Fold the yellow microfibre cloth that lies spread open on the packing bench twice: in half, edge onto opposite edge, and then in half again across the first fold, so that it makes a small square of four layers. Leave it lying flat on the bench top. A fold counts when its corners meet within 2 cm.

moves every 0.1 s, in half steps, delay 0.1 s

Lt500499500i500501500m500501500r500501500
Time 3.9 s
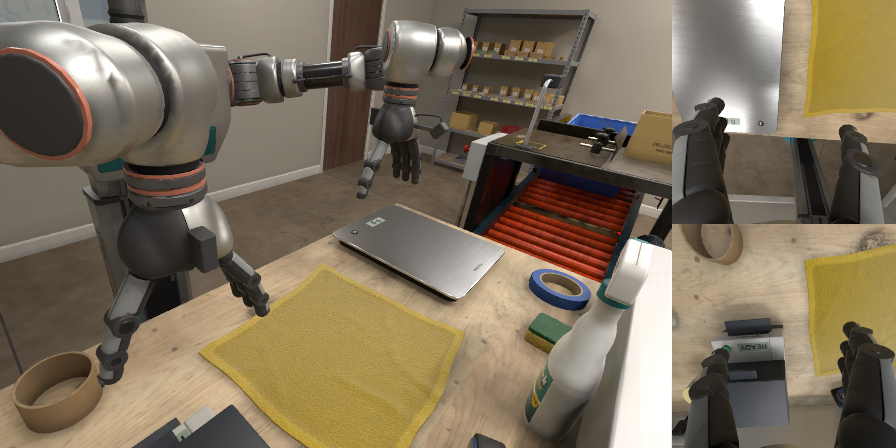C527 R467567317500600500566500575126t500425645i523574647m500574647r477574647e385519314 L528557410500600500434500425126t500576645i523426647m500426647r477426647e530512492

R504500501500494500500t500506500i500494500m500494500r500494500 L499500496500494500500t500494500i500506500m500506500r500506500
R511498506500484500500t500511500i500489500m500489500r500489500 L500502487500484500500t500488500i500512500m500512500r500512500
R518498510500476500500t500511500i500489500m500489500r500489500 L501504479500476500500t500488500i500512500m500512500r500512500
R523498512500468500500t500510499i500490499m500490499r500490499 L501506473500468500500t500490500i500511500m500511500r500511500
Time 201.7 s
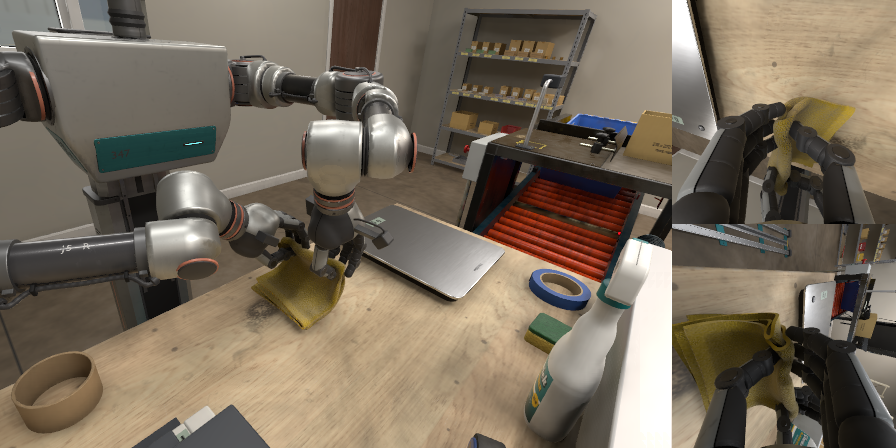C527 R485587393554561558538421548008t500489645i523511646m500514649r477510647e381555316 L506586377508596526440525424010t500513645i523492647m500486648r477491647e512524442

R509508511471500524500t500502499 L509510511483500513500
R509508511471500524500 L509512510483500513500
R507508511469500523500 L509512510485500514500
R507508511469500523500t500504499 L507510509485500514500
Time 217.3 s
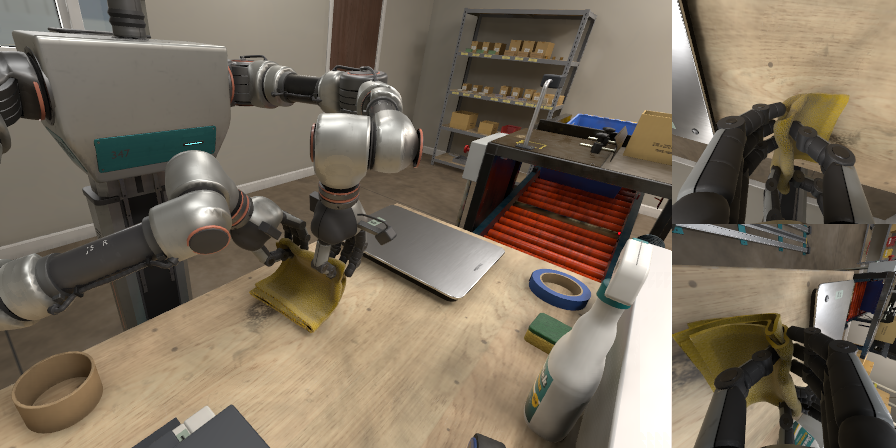C527 R485587392549570551544429555008t500488646i523512646m500514648r477511647e385577329 L507586377504598521439520423010t500513645i523493647m500486648r477491647e515523445

R513508517472500520500 L512512515485500512500
R510506514471500522500 L509510511483500513500
R510508514471500524500 L509510511483500513500
R510508514471500524500 L509510510483500513500
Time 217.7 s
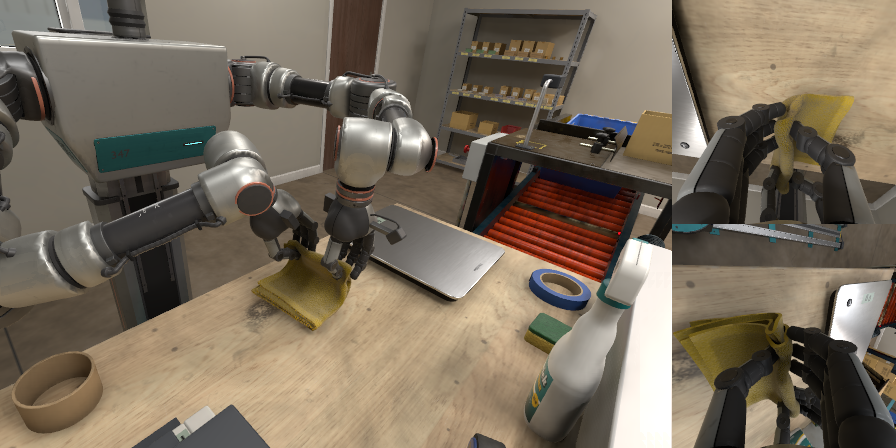C527 R488590396537585536553448567008t500487646i523512646m500513648r477510647e399569331 L509589380496599510438505422010t500513646i523493646m500486648r477491647e521527455

R511508512471500524500 L509512510485500514500
R509508511469500523500 L509512510485500514500
R508510513469500523500 L507514511483500513500
R508512513471500522500e560450542 L507512511483500513500
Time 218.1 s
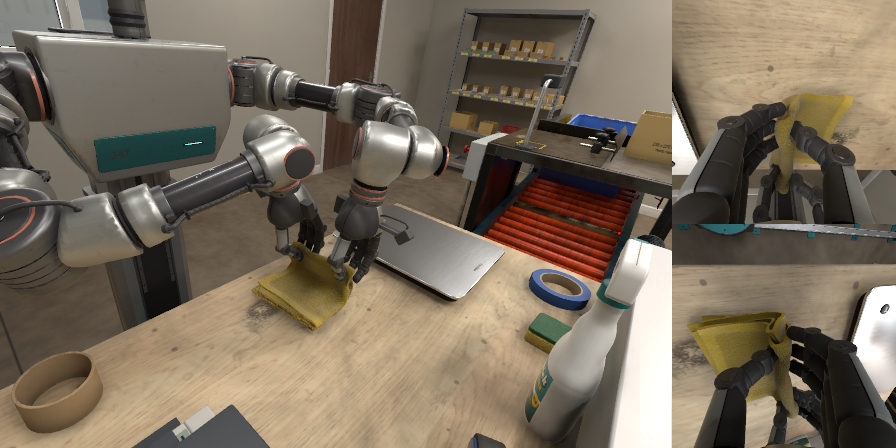C527 R490592398521597515560475576008t500487646i523512646m500513648r477510647e413559338 L511592382486599499438490422010t500514646i523493646m500486647r477491647e525532465

R508512513471500522500e556450545 L509514510483500511500
R509512511471500524500 L507514509483500511500
R509512511471500524500 L506514508483500513500
R509512511471500522500 L507514509483500513500
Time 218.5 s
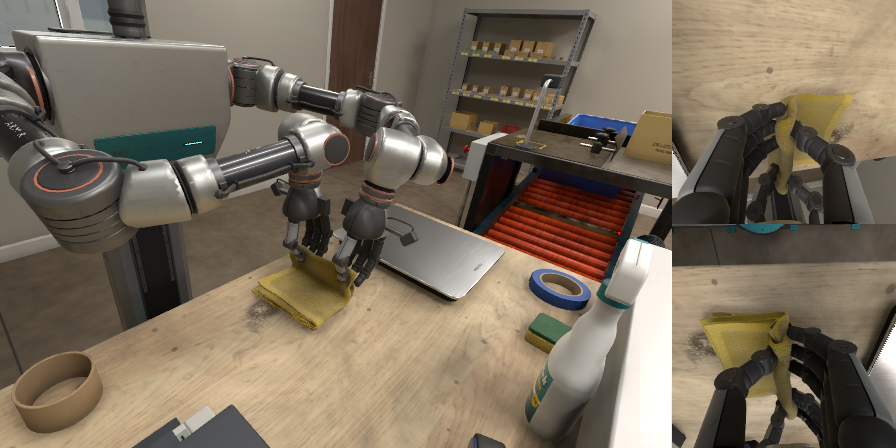C527 R491595400503600493562503579008t500487646i523512646m500512647r477510647e426549348 L512595384477596486440475424010t500514646i523493646m500486647r477491647e528537474

R509514511469500521500e543484570 L507516509485500514500
R507516511469500523500e541492578 L506516506485500514500
R507516509471500522500 L506516506483500513500
R507516509474500521500 L504516506483500511500
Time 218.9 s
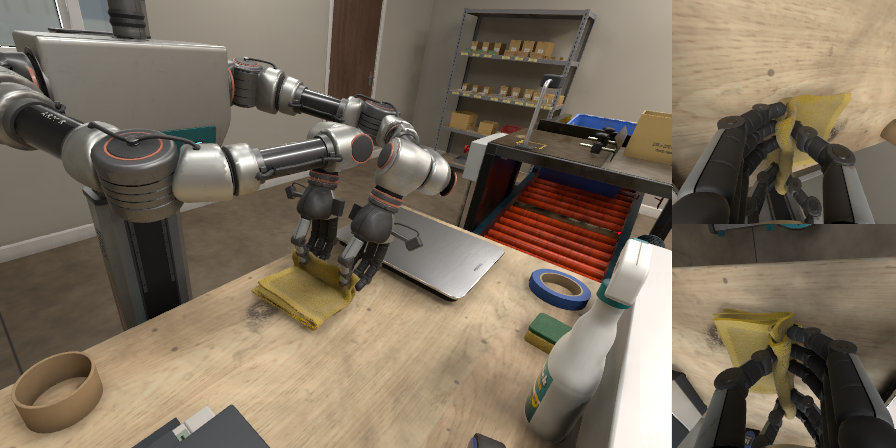C527 R493598402486595471559531575008t500487646i523512646m500512647r477510647e436545363 L514598386467591475443460429010t500514646i523493646m500486647r477491647e529544482

R506514508474500519500 L502514505485500512500
R502512505478500516500 L503512503488500511500
R499510502485500512500 L503508503491498507500
hold
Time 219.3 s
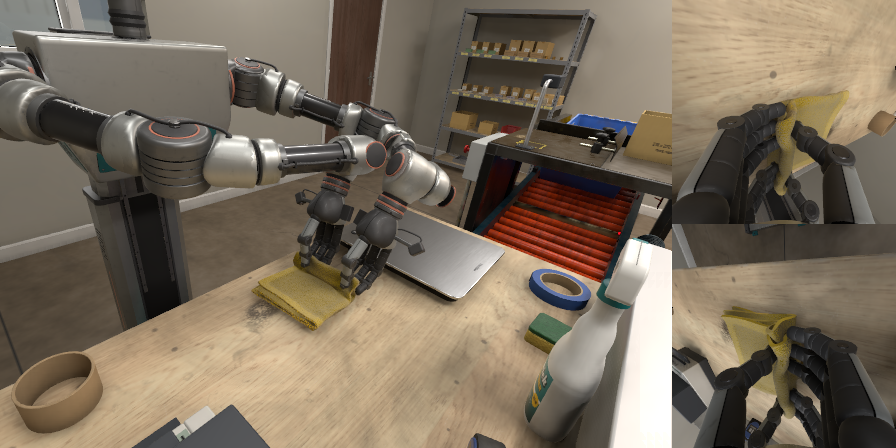C527 R493601403474586455553551567008t500487646i523512646m500512647r477509646e442543378 L514601387460585466447448433010t500514646i523493646m500486647r477491647e529550488

hold
hold
hold
hold
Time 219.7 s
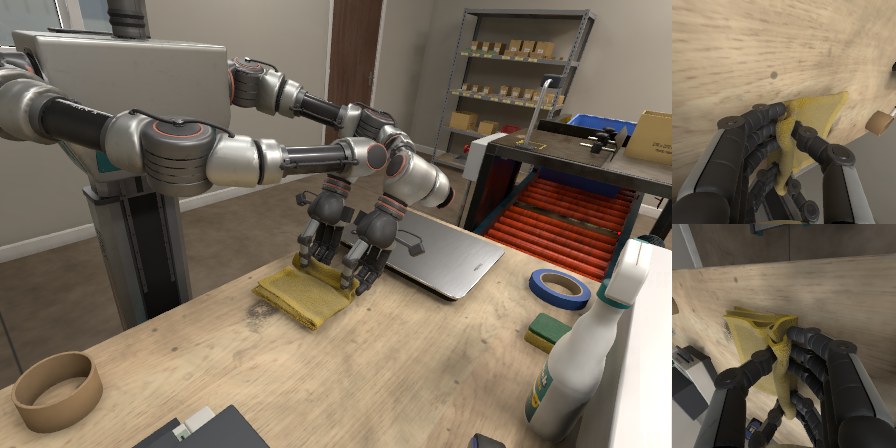C527 R493601402473585455553553567008t500486647i523512646m500512647r477509646e442543381 L514601387460584465447447433010t500514646i523493646m500486647r477491647e529551490

R496486494503500497500e497484478 L493486489503500497500
R487470483509500493500e489474445 L484470480509500493500
R476454466515500488500e480462417 L475454468515500488500
R468444457519500488500e469442400 L468444457517500487500
